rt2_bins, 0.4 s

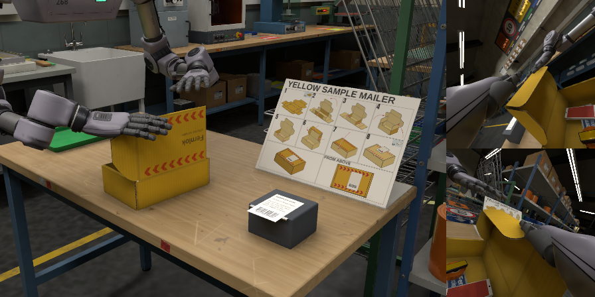R 424 -90 963, 13 49 -86, 67 60 44, 30, tips 56 104 74, 31 145 95, 5 153 102, -20 145 98, -44 122 85. L 376 142 1010, 43 -35 -84, -50 68 -54, 30, tips 55 -104 75, 30 -143 97, 5 -154 102, -20 -144 97, -44 -122 86. Base. Camera 1326 -710 1342, -65 68 -33, 72 70 0

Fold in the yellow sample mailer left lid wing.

0 128 128 128 128 128 128 217 128 128 128 128 127 129 128 128 128 128 128 128 128 128 128 155 109 116 117 136 144 177 128 128 128 128 128 128 128 128 128 128 128 128 128 128 128 128 128 128
